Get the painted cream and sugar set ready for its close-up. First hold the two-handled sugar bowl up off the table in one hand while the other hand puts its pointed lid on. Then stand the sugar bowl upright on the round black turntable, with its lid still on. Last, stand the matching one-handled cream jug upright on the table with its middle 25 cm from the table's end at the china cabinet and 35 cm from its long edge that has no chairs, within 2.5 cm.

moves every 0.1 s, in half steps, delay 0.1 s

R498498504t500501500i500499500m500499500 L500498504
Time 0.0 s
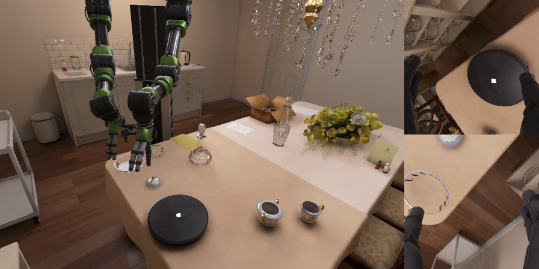C526 R411626458500600500489500401126t500425646i512574647m488574647e381545519 L450616413495588453509548587126t500575645i512426647m488426647e460553510

R513500509499500494500t500509500i500491500m500491500 L496484498498500500500
R535500516497500488500t500512500i500488500m500488500 L491466489494500499500
R566498527495498475500t500511500i500489500m500489500 L485436474490500499500
R589490536492496463500t500510499i500490499m500490499 L480408462486500499500
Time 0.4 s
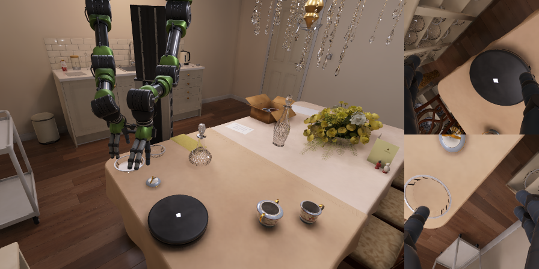C526 R415626459504600499489500401111t500435646i512563647m488563647e381546520 L449613411495587451509549586126t500575645i512426647m488426647e460553510

R602476545491496455500t500511500i500489500m500489500 L477384449482502498500
R601462549491496451500t500511500i500490500m500490500 L476372445482502498500
R597446555491494449500t500504500i500497500m500497500 L474366443482500500500
R588434560494492447500t500513500i500490500m500490500 L474364443482500500500
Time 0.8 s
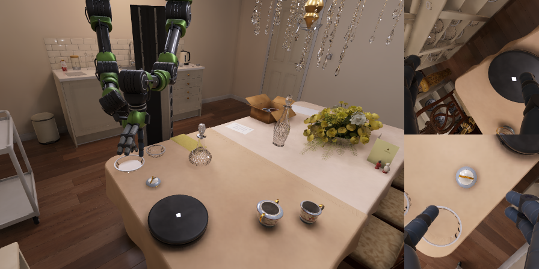C526 R433622466529596495491497400087t500448646i512551647m488551647e381555529 L445593402495582443511557581126t500575645i512426647m488426647e458549506

R584424563496490447500t500503500i500498500m500498500 L474364445482500500500
R579418569498490447500t500513499i500490500m500490500 L473360447482500500500
R579414573499490450500t500496500i500502500m500502500 L473360449482500500500
R576410576501490452500 L475358451482500500500
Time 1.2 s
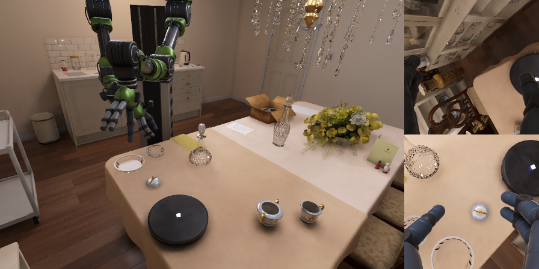C526 R448609476557582494495496400071t500457646i512545647m488545647e379563539 L441570392495575434510566575126t500575645i512426647m488426647e455540499

R578408581501488452500t500493500 L475358453482500500500
R578408583503488454500 L475358453484500500500
R579410587503486454500 L475358455484500500500
R579410587505486456500 L474358459486500501500
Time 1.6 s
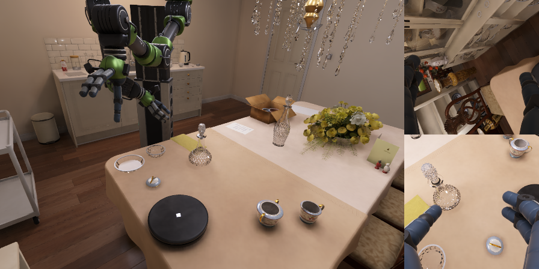C526 R462593490577564499501497400081t500450646i512549647m488549647e378567547 L437546383495569427510573568126t500575645i512426647m488426647e452528492

R577408587504486458500 L474358461486500501500
R574404584506486460500 L474356463486500501500
R566408577506486464500 L474362465488500501500
R557412568505488468500 L473374469488500501500
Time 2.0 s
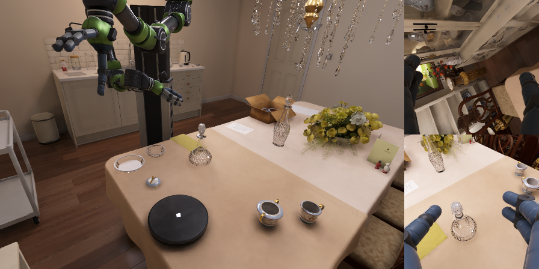C526 R476577504590544507509499400081t500450646i512549647m488549647e379569552 L433521375495562422510578562126t500575645i512426647m488426647e449512486

R544424555505490474500 L476394475492500501500
R534434544504492478500 L480414482492500501500
R521454528504494484500 L487440489
L492466497
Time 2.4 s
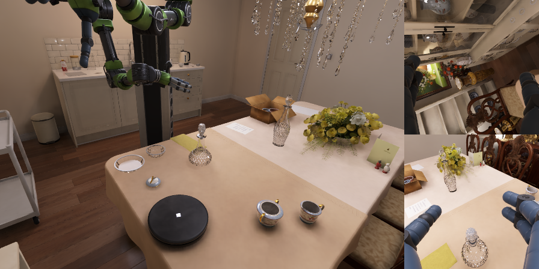C526 R484564513594530513514500401081t500450646i512549647m488549647e382569554 L429504370495558419509581558126t500575645i512426647m488426647e447495482

R503490508500498496500
hold
hold
hold
hold
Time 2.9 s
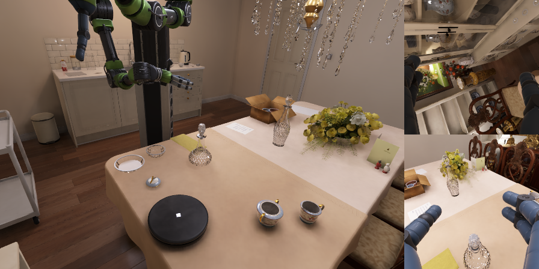C526 R485561515595527515515500401081t500450646i512549647m488549647e382569554 L428501370495558419509581557126t500575645i512426647m488426647e446491482

hold
L497498506
R496498504 L497496508
hold
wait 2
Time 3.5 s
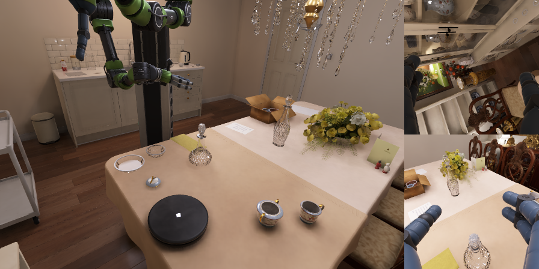C526 R485561515595527515515500401081t500450646i512549647m488549647e382569554 L428501370495558419509581557126t500575645i512426647m488426647e446491482

hold
R500502504 L499502506
R500508504e500508496 L499508506e500504500
R500518504e500518496 L500518504e500514500
R498528502e500530496 L498526504e500522500
R498536502e500538496 L498536504e500530500
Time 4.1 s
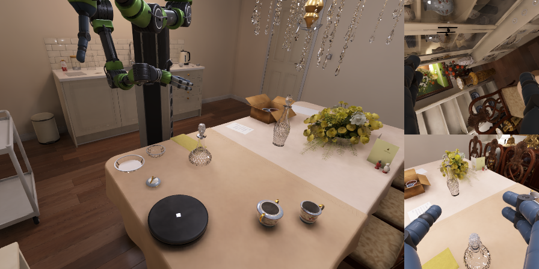C526 R485563515595527515515500401081t500450646i512549647m488549647e382570555 L428502370495558419509581557126t500575645i512426647m488426647e446493482

R498546502e500544496 L498544504e500540500
R498554502e500548498 L500554504e500548500
R498560504e500550500 L500560504e500554500
R500558504e500550498 L500558504e500552500
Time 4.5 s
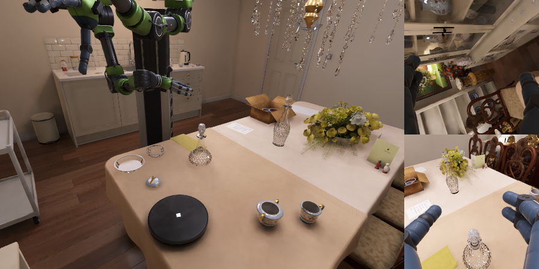C526 R485571515595527515515500401081t500450646i512549647m488549647e382577555 L428510370495558419509581557126t500575645i512426647m488426647e446501482

R500554504e500550498 L497552506e500548500
R500550502e500550496 L497548506e500544500
R498550502e500550496 L497548506e500546500
R498550502e500550496 L500550504e500546500
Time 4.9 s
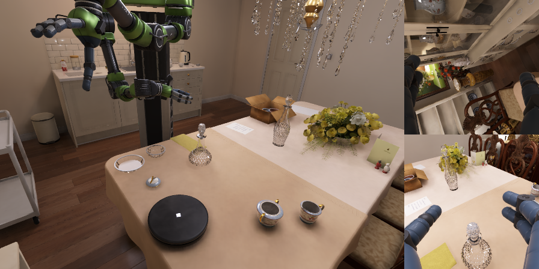C526 R485581515595527515515500401081t500450646i512549647m488549647e382586555 L428520370495558419509581557126t500575645i512426647m488426647e446511482

R498548502e500550496 L500548504e500544498
R498550502e500550496 L500550504e500546500
R500550504e500550496 L500548504e500544500
R500548504e500550496 L498548504e500544500
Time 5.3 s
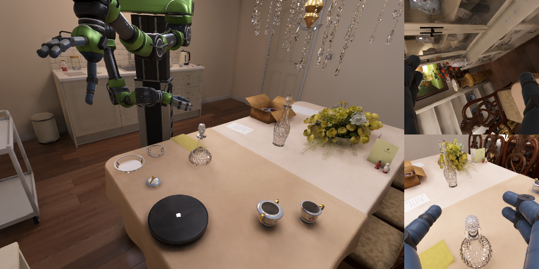C526 R485589515595527515515500401081t500450646i512549647m488549647e382595555 L428529370495558419509582557126t500575645i512426647m488426647e446519482

R500550504e500550498 L498550504e500546500
R498550502e500550496 L498550504e500546500
R498550502e500550496 L500548504e500546500
R498548502e500550496 L500546504e500544498
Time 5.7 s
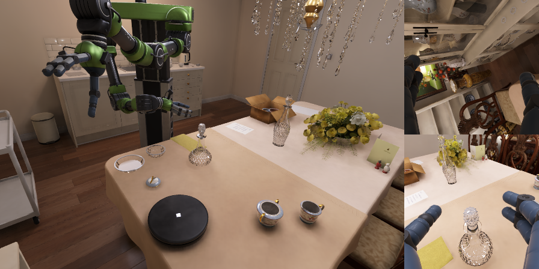C526 R485598515595527515515500401081t500450646i512549647m488549647e382604555 L428538370495558419509582557126t500575645i512426647m488426647e446528482

R500550502e500550498 L500550504e500546500
R500550502e500550498 L500550504e500546500
R500550504e500550498 L498548504e500546500
R498550504e500550498 L498548504e500546500
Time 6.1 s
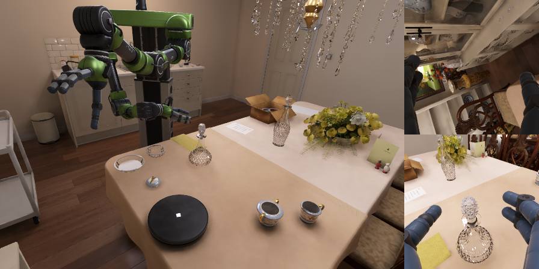C526 R485607515595527515515500401081t500450646i512549647m488549647e382613555 L428547370495558419509581557126t500575645i512426647m488426647e446537482

R498548504e500550498 L498548504e500544500
R498550502e500550496 L500550504e500546500
R498550502e500550496 L500550504e500546500
R500550502e500550496 L500548504e500546500
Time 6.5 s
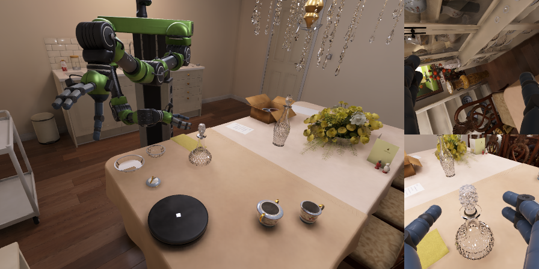C526 R485616515595527515515500401081t500450646i512549647m488549647e382622555 L428555370495558419509582557126t500575645i512426647m488426647e446546482

R500548502e502550496 L500548504e500546500
R500548502e502550496 L498548504e500546500
R498548502e500550496 L498548504e500546500
R498550502e500550498 L498548504e500546500
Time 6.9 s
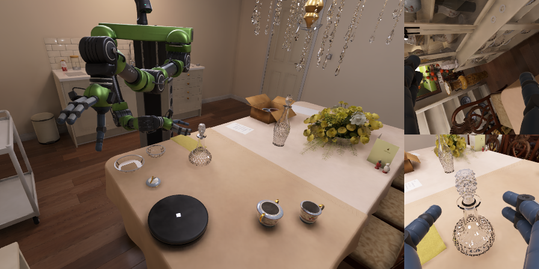C526 R485625515595527515515500401081t500450646i512549647m488549647e382631555 L428564370495558419509582557126t500575645i512426647m488426647e446555482

R498552502e500550498 L500550504e500546500
R500552502e500550498 L500550504e500546500
R500546502e500550498 L500546504e500544500
R500538502e502550496 L500538504e500538498
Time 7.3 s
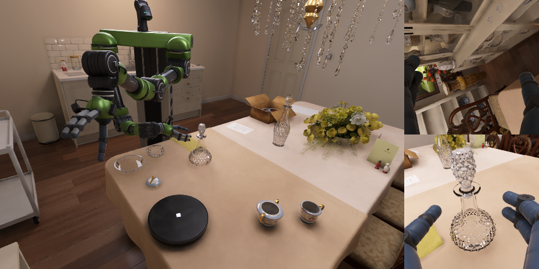C526 R485634515595527515515500401081t500450646i512549647m488549647e382639555 L428573370495558419509581557126t500575645i512426647m488426647e446563482

R498528504e502542496 L500528504e500528498
R498520504e502528496 L498518504
hold
R500504502
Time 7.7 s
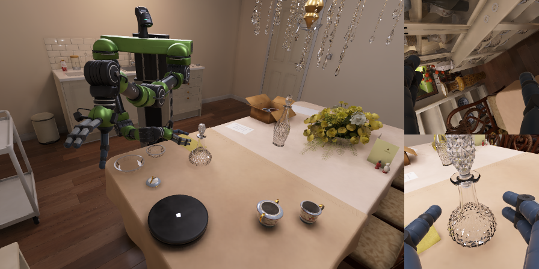C526 R485639515595527515515500401081t500450646i512549647m488549647e382647554 L428579370495558419509582557126t500575645i512426647m488426647e446570482

hold
L500502504
hold
L500500504
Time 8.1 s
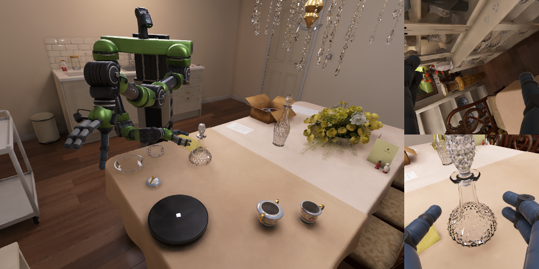C526 R485640515595527515515500401081t500450646i512549647m488549647e382647554 L428579370495558419509581557126t500575645i512426647m488426647e446570482

hold
R509504509
R528512521
R549518529
R566520527
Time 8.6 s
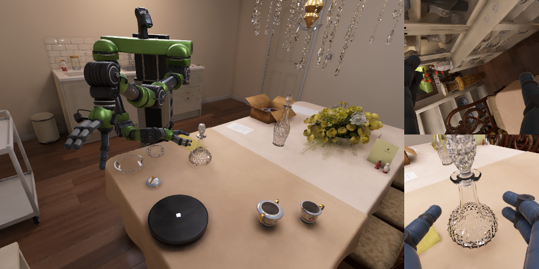C526 R487641516595527515515500401081t500450646i512549647m488549647e383647555 L428580370495558419509581557126t500575645i512426647m488426647e446570482

R568520519t500505500i500496500m500496500
R563518513
R549514509t500501500i500500499m500500499
R537510508t500507500i500495500m500495500
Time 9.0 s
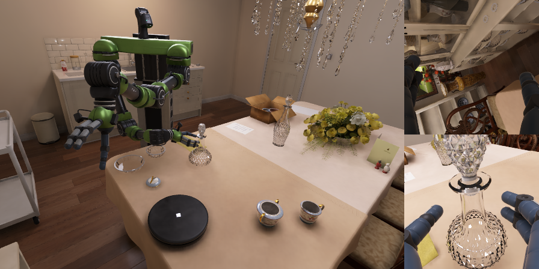C526 R498644519595527515516500401076t500453646i512546647m488546647e388645554 L428580370495558419509581557126t500575645i512426647m488426647e446570482

R523506507t500503500i500497500m500497500
Rt500505500i500495500m500495500
Rt500503500i500495500m500495500
R500498502t500506500
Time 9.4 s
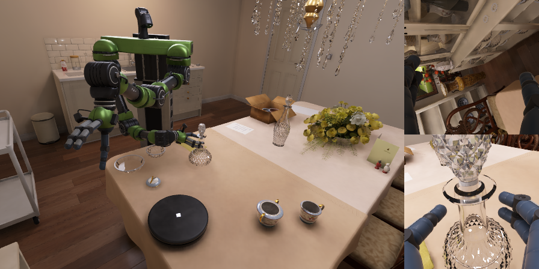C526 R503646520595527515516500401068t500458646i512543647m488543647e391644554 L428580370495558419509581557126t500575645i512426647m488426647e446570482

Rt500513498i500491499m500491499
Rt500505500i500495500m500495500
Rt500505500i500495500m500495500
Rt500504501i500496501m500496501
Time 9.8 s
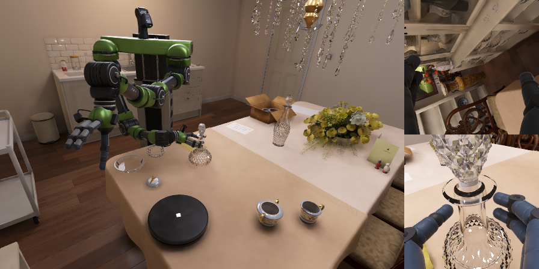C526 R503646520595527515515500401051t500467645i512535646m488535646e391644553 L428580370495558419509581557126t500575645i512426647m488426647e446570482

Ri500495500m500495500
Rt500505500i500495500m500495500
Rt500505500i500495500m500495500
Rt500505500i500495500m500495500
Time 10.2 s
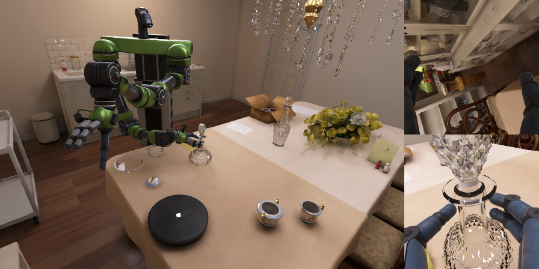C526 R503646520595527515515500401042t500471646i512531647m488531647e391644553 L428580370495558419509581557126t500575645i512426647m488426647e446570482

Rt500505500i500495500m500495500
Rt500501500i500495500m500495500
Ri500495500m500499500
Rt500502500i500499500m500499500
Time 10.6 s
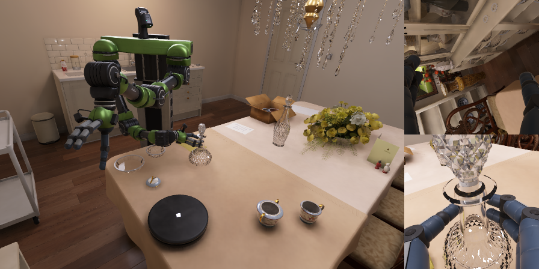C526 R503646520595527515515500401033t500475646i512524647m488526647e391644554 L428580370495558419509581557126t500575645i512426647m488426647e446570482

Rt500512496i500493498m500492498
Rt500521492i500487495m500485495
Rt500526488i500482493m500480493
Rt500524490i500482494
hold
Ri500482494
hold
R498494500
R498488500
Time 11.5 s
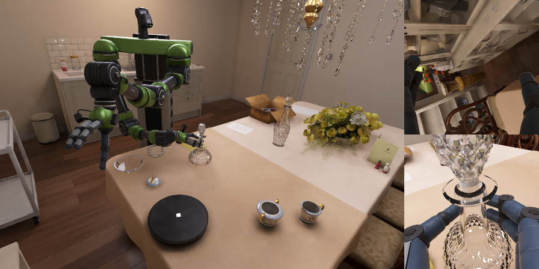C526 R503646521595527515515500401029t500478645i512523646m488525646e391644554 L428580370495558419509581557126t500575645i512426647m488426647e446570482

R498480502
R498472502
R498468504
R498474504
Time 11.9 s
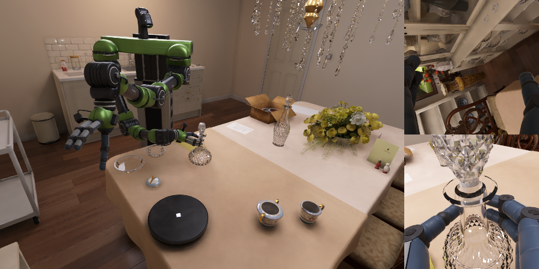C526 R503644520595528515515500401029t500478645i512523646m488525646e391644553 L428580370494558419509581557126t500575645i512426647m488426647e446570482

R498480504
hold
hold
hold
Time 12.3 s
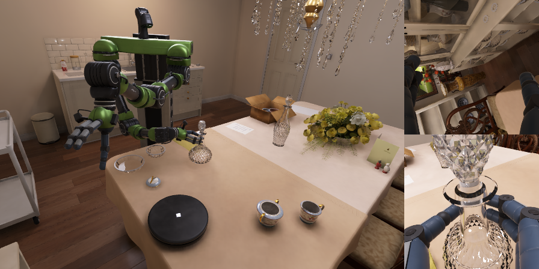C526 R503641520595528515515500401029t500478645i512523646m488525646e391644553 L428580370494558419509581557126t500575645i512426647m488426647e446570482

R500494504
R505494509
R514494516
R522496522
R531496531
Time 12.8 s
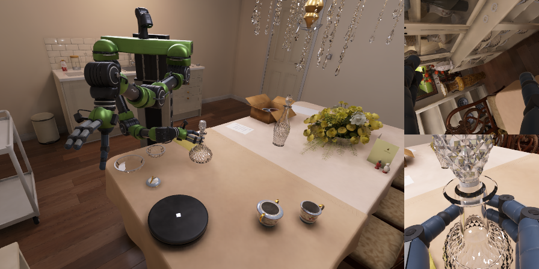C526 R505641521595528515515500401029t500478645i512523646m488525646e392643553 L428580370495558419509581557126t500575645i512426647m488426647e446570482

R538496538
R546496545
R551496548
R555496550
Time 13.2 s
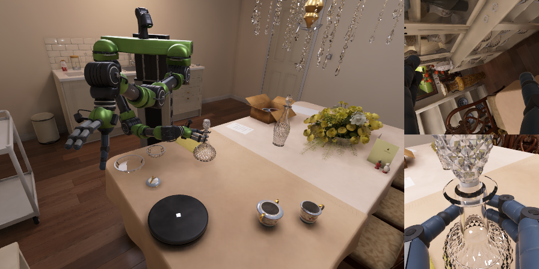C526 R511641527595528515515500401029t500478645i512524646m488525646e395643555 L428580370495558419509581557126t500575645i512426647m488426647e446570482

R555494552
R555494552
R553496552
R551496548
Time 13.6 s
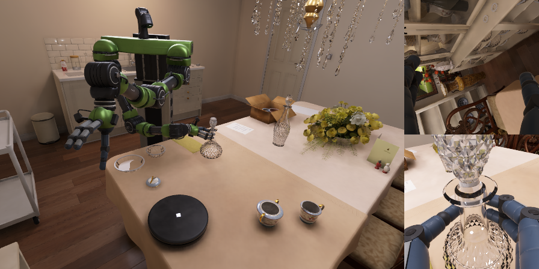C526 R521641535595528515515500401029t500478645i512523646m488525646e400641557 L428580370495558419509581557126t500575645i512426647m488426647e446570482

R546494543
R538494538
R531496531
R522494522
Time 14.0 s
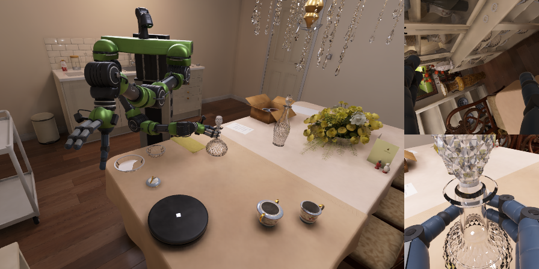C526 R530641543595528515516500401029t500478645i512523646m488525646e405639559 L428580370494558419509581557126t500575645i512426647m488426647e446570482

R514498516
R507504511
R501512506
R498516504
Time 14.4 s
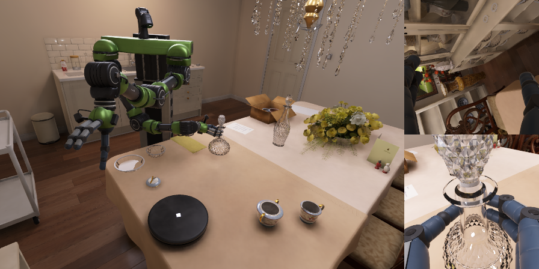C526 R534642546595528515515500401029t500478645i512523646m488525646e407638560 L428580370494558419509581557126t500575645i512426647m488426647e446570482

R496516502
R496512502
R496508502
R498504502
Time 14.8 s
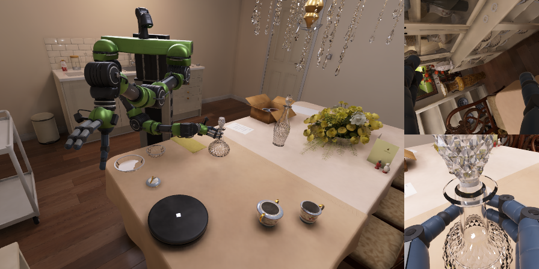C526 R534645546595528515515500401029t500478645i512523646m488525646e407638560 L428580370494558419509581557126t500575645i512426647m488426647e446570482

R498504502t500517494i500486496m500485496
Rt500506499i500495499m500495499
Rt500499500i500501500m500501500
R498500502t500498500i500502500m500502500
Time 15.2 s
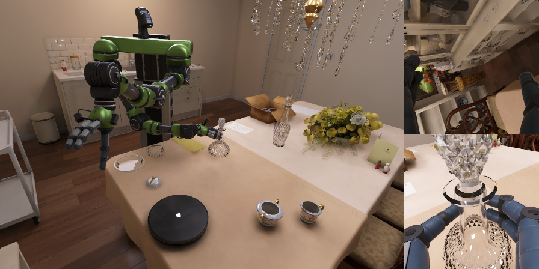C526 R534646546595527515516500401030t500477645i512524646m488525647e407638560 L428580370495558419509581557126t500575645i512426647m488426647e446570482

Rt500497500i500503500m500503500
Rt500497500i500504500m500504500
Rt500486500i500512500m500511500
Rt500484500i500514500m500513500
hold
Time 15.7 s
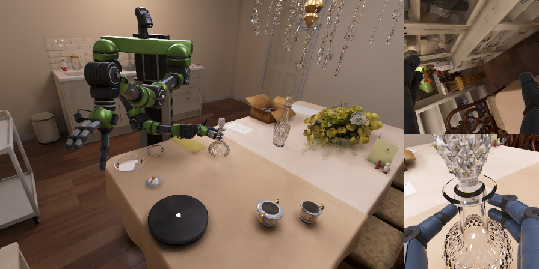C526 R534646546595527515515500401043t500470645i512530647m488531647e407638560 L428580370494558419509581557126t500575645i512426647m488426647e446570482

hold
Ri500503500
hold
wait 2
R488494501
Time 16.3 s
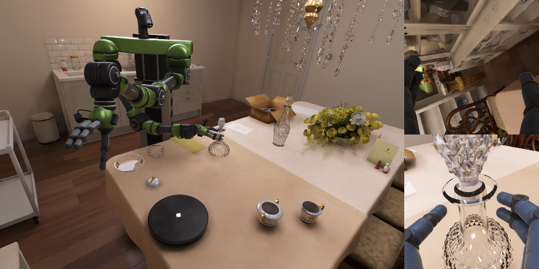C526 R533646546595527515515500401066t500458645i512541647m488541647e407638560 L428580370494558419509581557126t500575645i512426647m488426647e446570482

R474492499
R454486495
R438482493
R427476490
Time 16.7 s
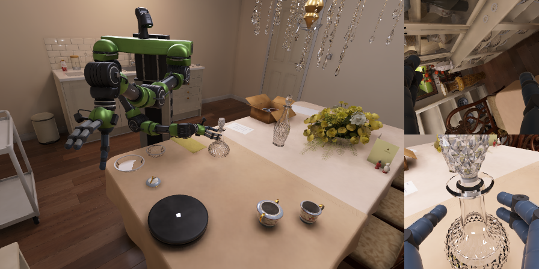C526 R529645545595527515515500401066t500458645i512541647m488541647e404640560 L428580370494558419509581557126t500575645i512426647m488426647e446570482

R421476490t500504500i500496500m500496500 L504500504498496500500t500498500i500501500m500501500
R428482494500500500500t500512500i500488500m500488500 L531514511492480503500t500494502i500504502m500504502
R438492501t500512500i500488500m500488500 L562532521485460504500t500498500i500502500m500502500
R437502509502502502500t500512500i500488500m500488500 L589548530479444508500t500494502i500505502m500505502
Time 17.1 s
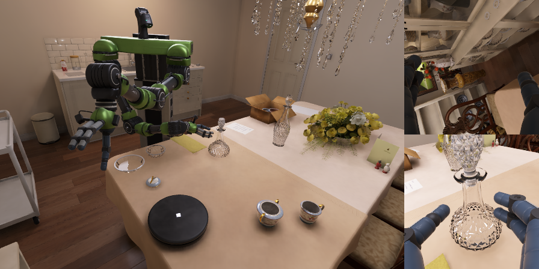C526 R516642543595528514515500401053t500465645i512535647m488534647e395645562 L431581371499556417505583556126t500572646i512428647m488428647e446573482

R428510514502506504500t500503500i500497500m500497500 L605556533477434510500t500501499i500500499m500500499
R412518519503508506500t500511497i500491498m500491498 L611560536473432511500t500496501i500502501m500502501
R399524521505512511500t500502500i500498500m500498500 L611562536471430511500t500503499i500497499m500497499
R389528522507516513500t500510497i500492498m500491498 L613564536470432513500i500499499m500499499
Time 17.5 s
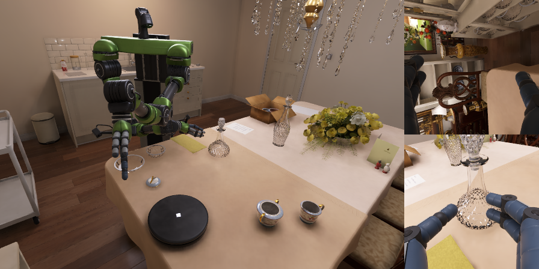C526 R503644545595530512512502401033t500475644i512525646m488525646e385650567 L450591376528545415481589541122t500569647i512430648m488430648e450594487

R381530520508520517500t500498502i500501501m500501501 L615564536468432513500
R378530515510524519500t500505499i500495499m500496499 L619566537466434515500
R376530509512528523500t500496502i500502501m500503501 L619566539466436515500
R375528499513532528500 L621566539464436516500
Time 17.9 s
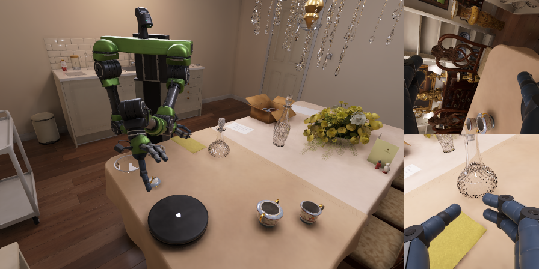C526 R483649548592540502499507400026t500478644i512522646m488522646e368655577 L471602382558533425463592512126t500572646i512429647m488429647e455610494

R378526489515536530500 L623566539462438516500
R384522476515538532500 L622568541460440518500
R391518462515540534500 L624566541458440518500
R401512445516544536500 L626566544456442519500
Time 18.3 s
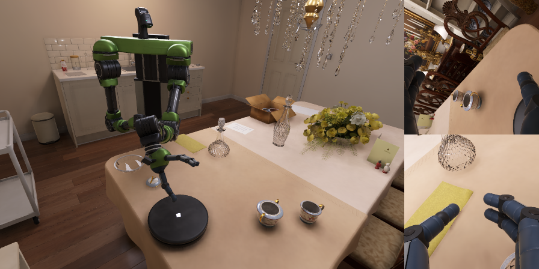C526 R462654545582555487476514404032t500475646i512524646m488524647e353656589 L493613389579526444455586476126t500572646i512429647m488429647e461621500

R411506428518546536500 L628568544454444521500
R425500408520550538500 L630568546452448521500
R437494391520550542500 L630566548449450523500
R455490373519554544500 L627566550449452523500
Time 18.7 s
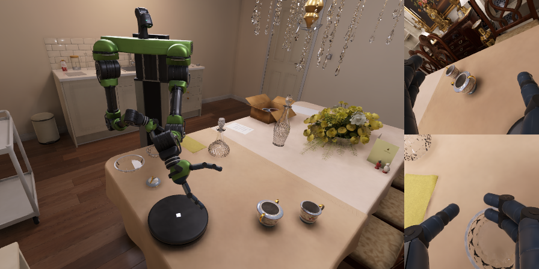C526 R446655532563574475448516416032t500475646i512524646m488524647e352656591 L515625397591524466460569440126t500572646i512429647m488429647e468628506

R471486358521556546500 L625564550449456523500
R488484346521556546500 L620562549449460523500
R501482341521556546500 L616558546450464521500
R513484338521556546500 L608556546450468521500
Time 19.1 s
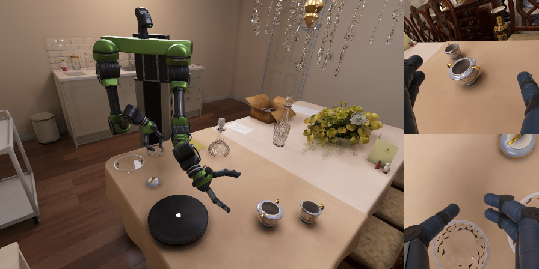C526 R441654507532590470422507438032t500475646i512524646m488524647e365655574 L537637405594530483471541414126t500572646i512429647m488429647e475633512

R521486341519554544500 L602554543452472519500
R525490356518550540500 L588548540458478518500
R527494376514544536500 L575540534464482516500
R522498406511534529500 L555532528472488513500
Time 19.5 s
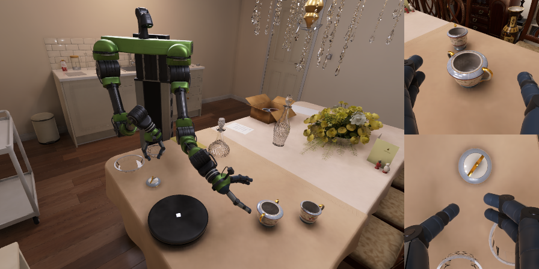C526 R444653481499597478407491466032t500475646i512524646m488524647e383645549 L554646412592537489483513402126t500572646i512429647m488429647e482636517

R517500431508526521500 L540524520479492510500
R510500461505514513500 L523512514485494504500
R506498483
hold
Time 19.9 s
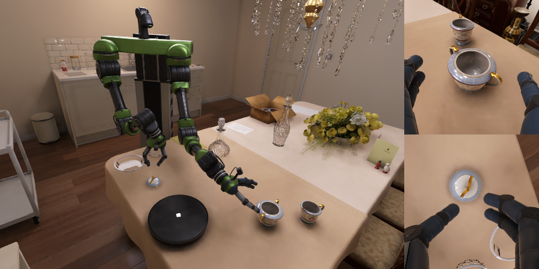C526 R446654470484597485404481479032t500475646i512524646m488524647e392635538 L561651415591541489488500401126t500572646i512429647m488429647e485638520

R500498500498500500500
hold
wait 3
L498494500
L498494498
